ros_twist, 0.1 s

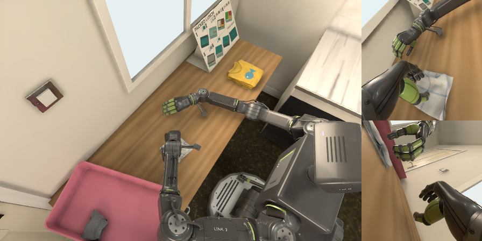R 691 -30 48, 65 57 -49, -10 71 69, 41, tips 15 19 125, 21 75 125, 4 75 125, -13 75 122, -28 77 109. L 529 89 49, -1 -1 -100, -63 78 -1, 41, tips 15 -19 124, 21 -75 125, 4 -75 126, -13 -76 122, -28 -77 109. Base. Camera 275 387 980, 30 -39 -87, -80 -60 -1

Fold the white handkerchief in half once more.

right_twist: {linear: {x: -0.001, y: -0.004, z: 0.001}, angular: {x: 0.00, y: 0.00, z: 0.00}}
right_gripper: {position: 0.041}
right_thumb: {thumb_x: 0.000, thumb_y: 0.000, thumb_z: 0.000}
right_index: {index_x: 0.000, index_y: 0.000, index_z: 0.000}
right_middle: {middle_x: 0.000, middle_y: 0.000, middle_z: 0.000}
right_ring: {ring_x: 0.000, ring_y: 0.000, ring_z: 0.000}
right_little: {little_x: 0.000, little_y: 0.000, little_z: 0.000}
left_twist: {linear: {x: -0.001, y: 0.026, z: -0.006}, angular: {x: 0.01, y: 0.01, z: 0.98}}
left_gripper: {position: 0.042}
left_thumb: {thumb_x: 0.000, thumb_y: 0.000, thumb_z: 0.000}
left_index: {index_x: 0.000, index_y: 0.000, index_z: 0.000}
left_middle: {middle_x: 0.000, middle_y: 0.000, middle_z: 0.000}
left_ring: {ring_x: 0.000, ring_y: 0.000, ring_z: 0.000}
left_little: {little_x: 0.000, little_y: 0.000, little_z: 0.000}
cmd_vel: {linear: {x: 0.000, y: 0.000}, angular: {z: 0.00}}
